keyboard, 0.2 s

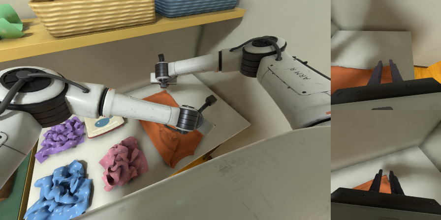R -5 450 555, 2 76 64, 100 0 -3, 26. L 182 449 288, 49 74 46, 68 0 -73, 26. Base. Head -20 52. Camera 1310, 0 79 61, 100 0 0

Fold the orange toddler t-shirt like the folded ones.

-
